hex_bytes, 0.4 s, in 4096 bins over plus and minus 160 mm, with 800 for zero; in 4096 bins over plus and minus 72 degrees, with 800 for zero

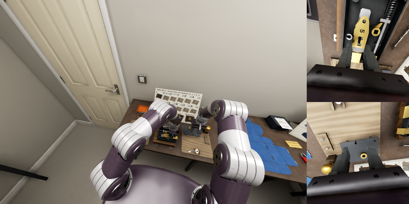R 327 728 411, 0 100 1, -98 0 20, 42. L 143 775 393, 1 100 0, 20 0 98, 29. Base. Camera 1749, 0 70 71, 100 0 0

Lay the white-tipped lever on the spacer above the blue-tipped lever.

8008008008008008008D280580782880480E80EC8F800800800
